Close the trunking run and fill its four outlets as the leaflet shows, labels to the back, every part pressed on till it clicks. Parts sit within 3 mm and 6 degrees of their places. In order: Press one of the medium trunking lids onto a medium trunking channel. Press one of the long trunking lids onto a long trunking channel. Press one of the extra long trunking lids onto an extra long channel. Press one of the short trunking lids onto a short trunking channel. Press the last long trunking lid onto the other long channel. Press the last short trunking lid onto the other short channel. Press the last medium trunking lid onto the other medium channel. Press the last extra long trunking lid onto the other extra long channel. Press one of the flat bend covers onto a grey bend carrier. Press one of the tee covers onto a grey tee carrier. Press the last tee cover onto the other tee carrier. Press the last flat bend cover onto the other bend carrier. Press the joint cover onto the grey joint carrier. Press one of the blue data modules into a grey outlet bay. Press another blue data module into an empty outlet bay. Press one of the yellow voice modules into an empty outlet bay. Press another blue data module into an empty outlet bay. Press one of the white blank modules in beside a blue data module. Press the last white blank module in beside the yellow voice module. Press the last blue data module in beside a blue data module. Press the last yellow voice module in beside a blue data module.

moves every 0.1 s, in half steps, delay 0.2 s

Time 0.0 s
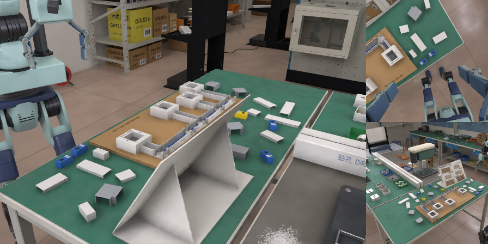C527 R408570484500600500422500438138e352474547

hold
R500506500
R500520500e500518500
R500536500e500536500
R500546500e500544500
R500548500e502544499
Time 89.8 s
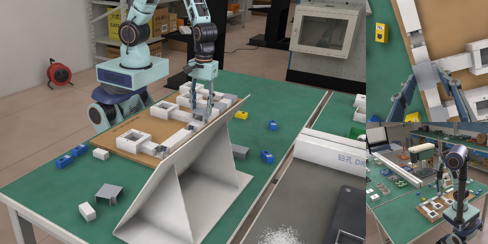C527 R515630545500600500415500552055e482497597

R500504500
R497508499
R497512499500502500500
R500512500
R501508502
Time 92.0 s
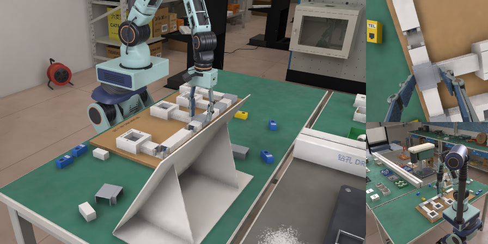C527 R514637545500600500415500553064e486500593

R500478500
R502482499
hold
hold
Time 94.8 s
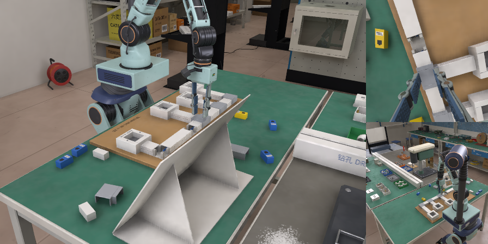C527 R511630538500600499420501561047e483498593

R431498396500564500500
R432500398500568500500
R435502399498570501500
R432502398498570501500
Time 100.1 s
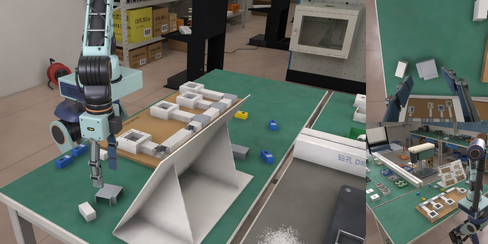C527 R446630435500600499527501596072e437515509

R499540503
R498518501
hold
hold
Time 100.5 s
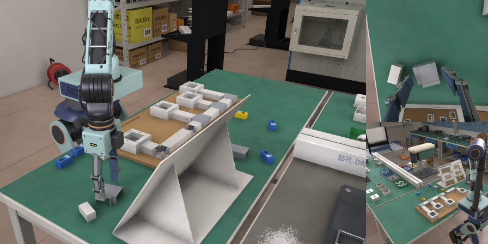C527 R446641435500600500527500596072e438519505

hold
R502500499500500500473
hold
R500500500
hold
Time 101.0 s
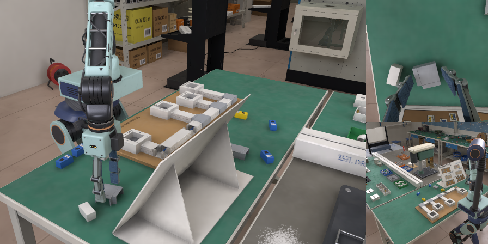C527 R446642435500600500527500596072e438519505

hold
hold
hold
hold
hold
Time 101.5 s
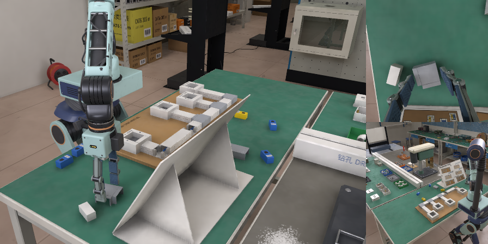C527 R446641435500600500527500596056e438519505

hold
R501482502500494500500
R502452503500484500500
R503430514500466500500
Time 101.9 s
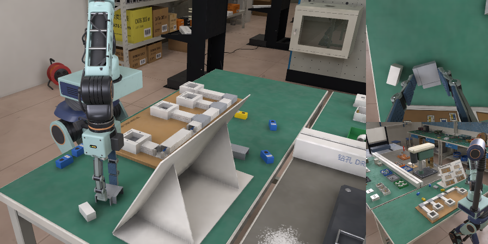C527 R446641435500600500527500596055e438518506

R508428530501442502500
R512444546503428501500
R516464556502422499500
R518482559502422499500
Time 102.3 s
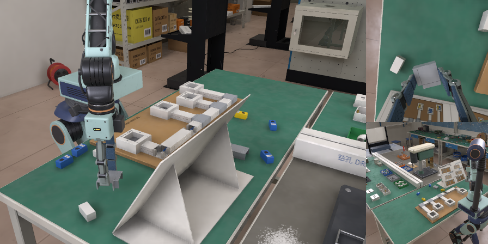C527 R447627439500600499495501600055e435509514

R518492559500422500500
R518498556501422502500
R519500554503424501500e481480523
R523500552502424499500
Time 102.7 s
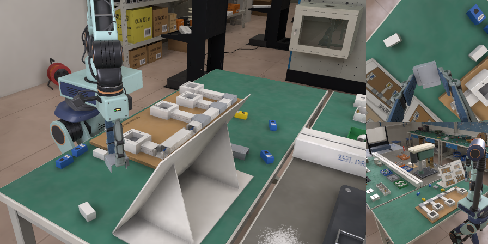C527 R451624452500600499440501580055e431502522

R524500551502424499500
R529500550502422499500
R531500547500422500500
R533500546500422500500
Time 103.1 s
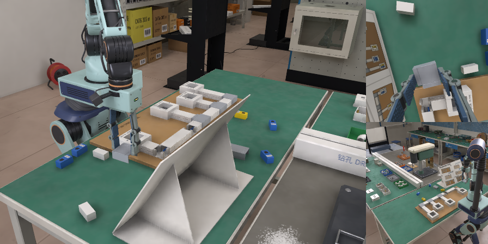C527 R456624464500600500406500533055e428498527

R538498545502422499500
R542500545503422501500
R545500543503424501500
R551502545500424500500
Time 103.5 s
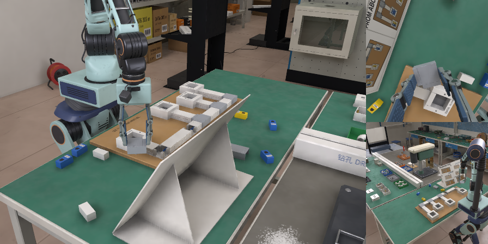C527 R464624474500600500403500474055e428496530

R555504547501424497500e503500501
R551514545502434499500e505504493
R540526534500452500500e510510485
R527528524502470499500
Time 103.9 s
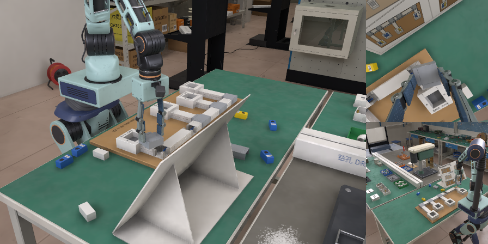C527 R475624484500600500433500426055e429496530

R510518510
R501508502
hold
R500502500
